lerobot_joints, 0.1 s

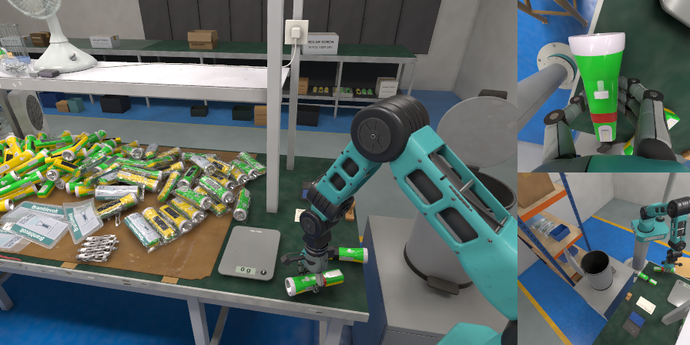R joints -6 49 114 0 16 24, 460 45 196, 1 -1 -100, 95 -31 1, 32, tips 0 -25 121, 19 22 123, 0 22 123, -19 21 123. Camera 49 505 921, 70 -48 -52, -57 -82 -1
{"j1.pos": -6.1, "j2.pos": 49.2, "j3.pos": 114.0, "j4.pos": 0.4, "j5.pos": 16.5, "j6.pos": 24.2, "grip.pos": 30, "thumb_x.pos": 0.0, "thumb_y.pos": -25.0, "thumb_z.pos": 121.5, "index_x.pos": 19.3, "index_y.pos": 21.6, "index_z.pos": 123.2, "middle_x.pos": 0.0, "middle_y.pos": 21.5, "middle_z.pos": 123.1, "ring_x.pos": -19.3, "ring_y.pos": 21.4, "ring_z.pos": 123.2}

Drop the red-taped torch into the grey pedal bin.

{"j1.pos": -5.5, "j2.pos": 43.2, "j3.pos": 114.8, "j4.pos": 0.4, "j5.pos": 21.7, "j6.pos": 23.6, "grip.pos": 16, "thumb_x.pos": 0.0, "thumb_y.pos": -7.7, "thumb_z.pos": 116.0, "index_x.pos": 19.3, "index_y.pos": 13.2, "index_z.pos": 120.5, "middle_x.pos": 0.0, "middle_y.pos": 13.1, "middle_z.pos": 120.5, "ring_x.pos": -19.3, "ring_y.pos": 13.0, "ring_z.pos": 120.5}
